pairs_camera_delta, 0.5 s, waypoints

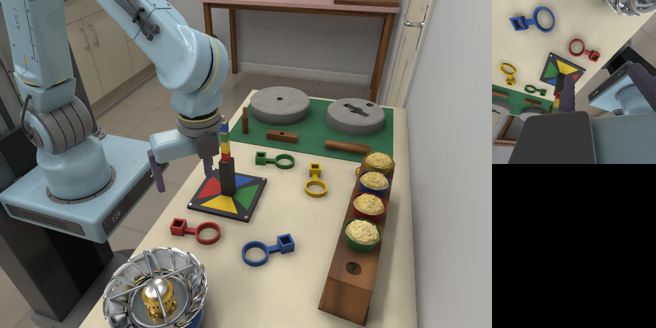R -70 13 598, 2 79 61, -92 26 -30, 72. Base. Camera 568, -3 -79 -61

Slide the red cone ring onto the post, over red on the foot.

position x=+2 y=+70 z=+52 rotation rx=+1.1 ry=+42.2 rz=+32.2
